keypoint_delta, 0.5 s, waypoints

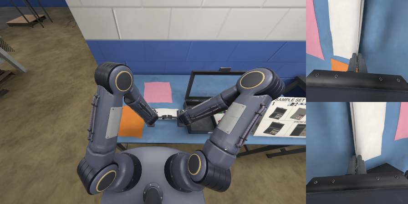R 191 715 350, 0 91 41, 0 -41 91, 3. L -13 715 351, 0 91 41, -1 41 -91, 3. Base. Head 0 54. Camera 744, 0 81 58, 100 0 0

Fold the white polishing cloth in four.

R499513480500493517500495508 L500514480500493518500494509 B500500500 E499500
